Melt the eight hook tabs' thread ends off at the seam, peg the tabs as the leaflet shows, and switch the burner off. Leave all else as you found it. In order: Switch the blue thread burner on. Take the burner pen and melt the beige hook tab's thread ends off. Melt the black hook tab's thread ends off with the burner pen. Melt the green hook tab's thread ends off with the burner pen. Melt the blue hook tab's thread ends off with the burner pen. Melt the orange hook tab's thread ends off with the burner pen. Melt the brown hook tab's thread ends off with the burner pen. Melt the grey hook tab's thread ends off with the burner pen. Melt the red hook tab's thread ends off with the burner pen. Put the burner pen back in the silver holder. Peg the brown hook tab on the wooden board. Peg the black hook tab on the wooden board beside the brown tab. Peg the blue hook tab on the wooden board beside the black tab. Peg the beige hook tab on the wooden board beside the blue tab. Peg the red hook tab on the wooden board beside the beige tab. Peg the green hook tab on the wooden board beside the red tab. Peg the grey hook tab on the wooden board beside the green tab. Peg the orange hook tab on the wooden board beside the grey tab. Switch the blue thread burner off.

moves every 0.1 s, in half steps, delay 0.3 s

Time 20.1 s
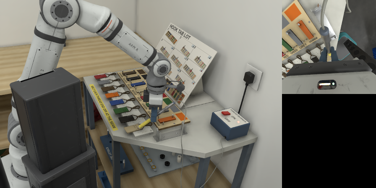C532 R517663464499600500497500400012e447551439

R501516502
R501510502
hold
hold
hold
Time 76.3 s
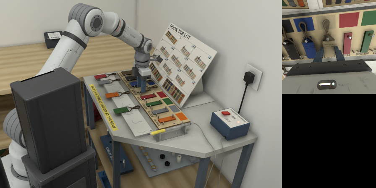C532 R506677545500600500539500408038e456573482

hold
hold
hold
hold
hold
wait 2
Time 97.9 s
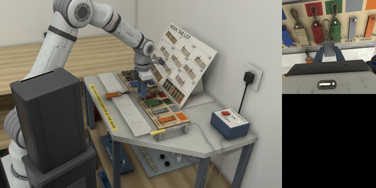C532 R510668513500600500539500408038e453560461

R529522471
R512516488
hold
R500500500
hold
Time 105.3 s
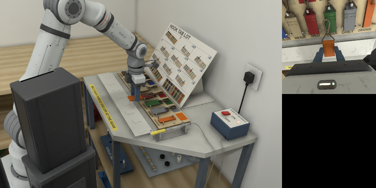C532 R505668505500600500537501407038e448556457

R579502439500498500500
R572506444
R552514459499498498500
R529522477
R511516491
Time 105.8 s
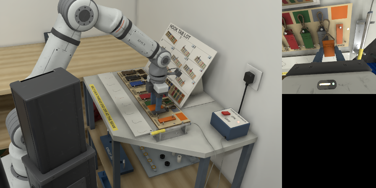C532 R527669489499600500539501408038e459560452

R503504497
hold
hold
hold
hold
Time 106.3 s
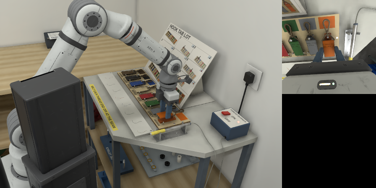C532 R531672485500600500540500408038e462561452

hold
R500512500
R500524500
R500528500
R498524501
R498514501
hold
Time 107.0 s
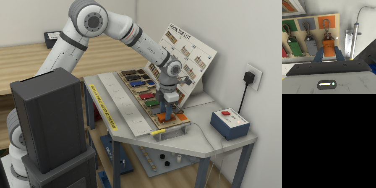C532 R531676486500600500540500408038e464563452

R500500500
hold
R500500500500500500514
hold
hold
hold
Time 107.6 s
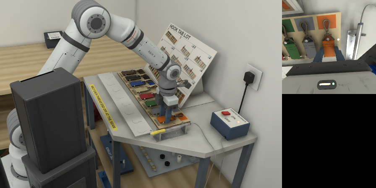C532 R531678486500600500540500408041e465563453

hold
hold
R500476500
R504452500500500500460
R527432497502500495460
R553426493505500487460
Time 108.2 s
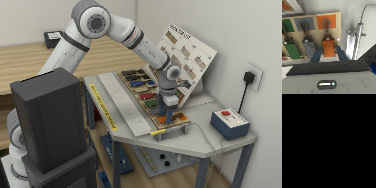C532 R531674486500600500540500408052e464563452

R576434490508500482460
R592448488509500481463
R603466488509500479500
R608480488508502477500
R610490489510500476500
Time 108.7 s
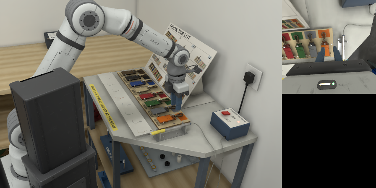C532 R549657483514599506540501408015e463561448

R610496489510500476500
R609498487508500477500
R604498489509500479500
R583498492508500484500
R556498494505500487500
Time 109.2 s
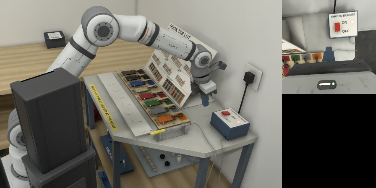C532 R576655481531594514540500408000e475568447

R527498497
hold
hold
hold
hold
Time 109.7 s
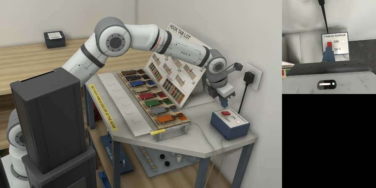C532 R589654479540590517540500408000e481574446

hold
R500500500
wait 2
R507512501
R514526503
R514530503
R507522501
R503514501
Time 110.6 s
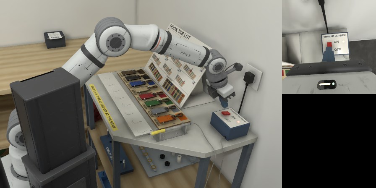C532 R591657479540590517540500408000e483576446

R503514501
R500514500
R500512500
hold
hold
